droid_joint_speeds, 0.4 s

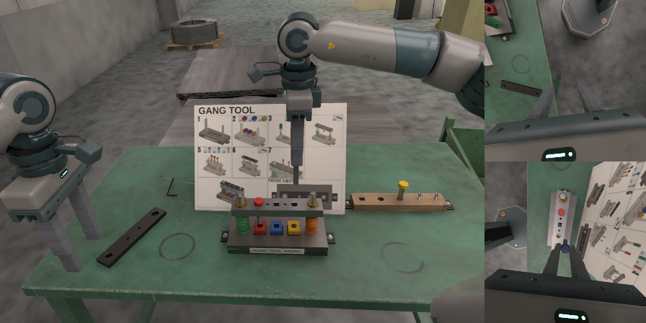R joints 119 18 -93 79 -64 100 -6, 617 -57 1091, 0 -1 -100, 94 -35 0, 23. L joints 144 58 -119 107 -59 100 -65, 486 379 1087, 0 1 -100, -94 34 0, 57. Torso joints 563. Base. Camera 45 193 1485, 82 -18 -54, -26 -96 -7

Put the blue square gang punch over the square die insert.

[-0.06, -0.14, 0.00, 0.02, -0.03, -0.09, 0.14, 1.00, 0.00, 0.00, 0.00, 0.00, 0.00, 0.00, 0.00, 0.55, 0.000, 0.000, 0.000, 0.000]
